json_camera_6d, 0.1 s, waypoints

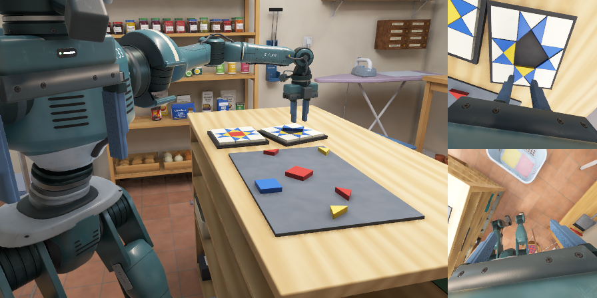R -151 15 337, 2 94 33, -54 29 -79, 110. L 263 -107 1199, 2 94 33, 93 -15 35, 34. Base. Camera 376, -2 -94 -33
{"right": {"position": [-0.151, 0.015, 0.337], "rotation": [0.844, 0.165, -0.510, -0.536, 0.287, -0.794], "gripper": 0.110}, "left": {"position": [0.263, -0.107, 1.199], "rotation": [-0.375, -0.302, 0.876, 0.927, -0.145, 0.347], "gripper": 0.034}, "base": [0.000, 0.000, 0.000]}

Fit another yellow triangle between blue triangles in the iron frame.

{"right": {"position": [-0.151, 0.015, 0.337], "rotation": [0.844, 0.165, -0.511, -0.536, 0.287, -0.794], "gripper": 0.110}, "left": {"position": [0.308, -0.046, 1.058], "rotation": [-0.238, -0.317, 0.918, 0.971, -0.101, 0.217], "gripper": 0.034}, "base": [0.000, 0.000, 0.000]}
